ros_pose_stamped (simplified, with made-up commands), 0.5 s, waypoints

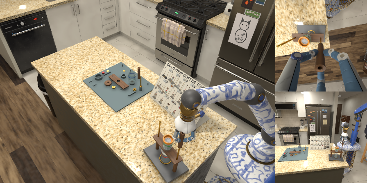R 314 438 334, 0 0 -100, -77 63 0, 15, tips 0 -17 146, 13 7 146, -13 7 146. Base. Camera 3 965 1163, 56 -48 -68, -65 -76 0
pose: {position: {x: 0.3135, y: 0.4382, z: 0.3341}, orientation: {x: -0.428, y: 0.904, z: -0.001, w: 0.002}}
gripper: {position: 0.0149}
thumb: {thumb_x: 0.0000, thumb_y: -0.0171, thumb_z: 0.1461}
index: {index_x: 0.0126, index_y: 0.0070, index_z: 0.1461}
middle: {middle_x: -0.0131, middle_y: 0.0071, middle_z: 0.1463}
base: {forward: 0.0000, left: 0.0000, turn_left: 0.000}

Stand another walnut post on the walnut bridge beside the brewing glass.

pose: {position: {x: 0.3135, y: 0.4382, z: 0.2991}, orientation: {x: -0.428, y: 0.904, z: -0.001, w: 0.002}}
gripper: {position: 0.0004}
thumb: {thumb_x: -0.0010, thumb_y: -0.0061, thumb_z: 0.1410}
index: {index_x: 0.0056, index_y: -0.0010, index_z: 0.1421}
middle: {middle_x: -0.0031, middle_y: 0.0001, middle_z: 0.1414}
